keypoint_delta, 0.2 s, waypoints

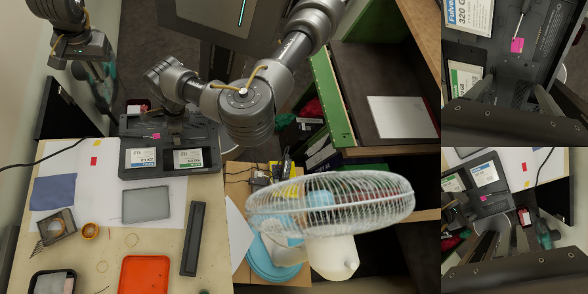R -277 545 419, 0 100 0, -100 0 -3, 10. L -77 754 364, 0 100 0, -11 0 99, 89. Base. Camera 1529, 9 92 37, 99 -10 0

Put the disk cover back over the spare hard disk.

R500500500491500501511500501 L500506500501500496499500504 B500500500
